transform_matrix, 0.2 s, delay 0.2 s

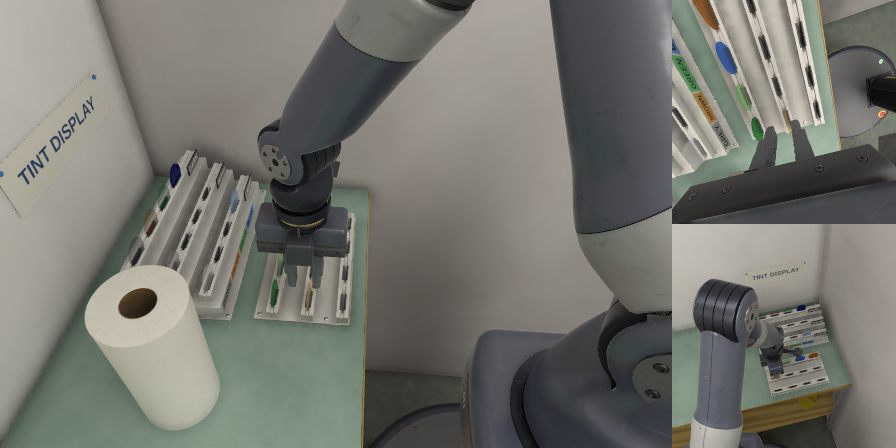R 369 -205 64, 0 1 -100, -100 1 0, 23. Base. Camera 317 182 563, 2 -71 -71, -100 -6 3
matrix: -0.012 -1.000 -0.005 0.369 -1.000 0.012 0.006 -0.205 -0.006 0.005 -1.000 0.064; gripper: 0.023
base: 0.000 0.000 0.000

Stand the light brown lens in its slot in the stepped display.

matrix: -0.013 -1.000 -0.008 0.364 -1.000 0.013 0.005 -0.205 -0.005 0.008 -1.000 0.036
